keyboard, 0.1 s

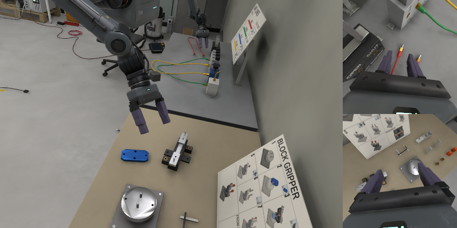R 11 475 543, 45 70 -55, -64 -18 -75, 94. L 344 666 1742, 20 79 -58, -95 1 -32, 41. Base. Camera 1556, 8 62 78, 99 -13 0

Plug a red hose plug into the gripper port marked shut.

-
